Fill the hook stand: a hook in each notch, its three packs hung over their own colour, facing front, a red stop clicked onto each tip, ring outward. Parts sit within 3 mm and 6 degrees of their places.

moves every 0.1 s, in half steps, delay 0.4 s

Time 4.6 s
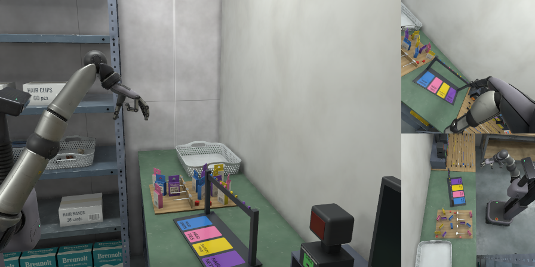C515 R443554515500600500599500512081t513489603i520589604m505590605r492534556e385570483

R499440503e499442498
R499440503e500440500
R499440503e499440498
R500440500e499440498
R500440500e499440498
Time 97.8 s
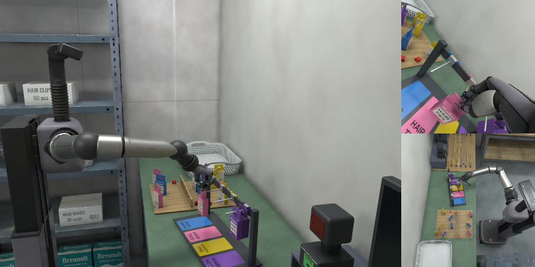C515 R505628539505600506592493539000t513533604i520544606m505544605r491536548e414575499

R524500513
hold
hold
hold
R499498503
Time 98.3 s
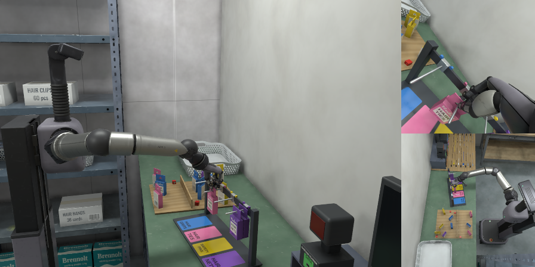C515 R513628543505600506592493539000t513533604i520544606m505544605r491536548e420574505

hold
hold
Rt500504499i500497499m500498499
R496496501501500497500t500499500i500499500m500499500
R494494500502502482500t500499500i500502500m500502500
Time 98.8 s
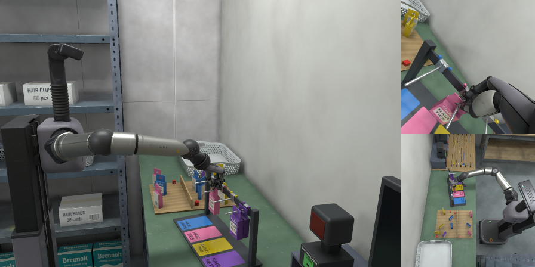C515 R514629543505600506592492539000t513533604i520544606m505544605r491536548e422575507

R491492499506502464500t500498500i500504500m500503500e464504458
R491492499511502454500t500497500i500507501m500504500
R492492503515500454500t500494500i500512501m500506500r500499502
R495494504517500458500t500495500i500509500m500505500r500499504
R498496507516498462500t500498500i501508500m500504500r500498505
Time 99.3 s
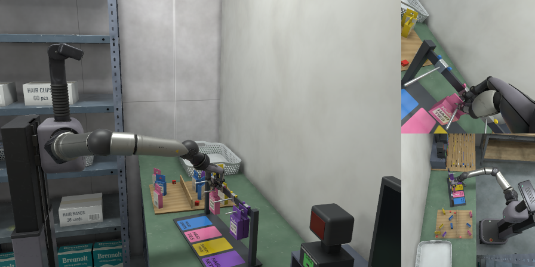C515 R514628543513599507591485538002t513531605i520544606m505546605r491536548e419574504

R506496511513498472500r500499504
R511498513510498480500i500500498r500499503
R517498513r500500502
R519498510
R516498509r500500501
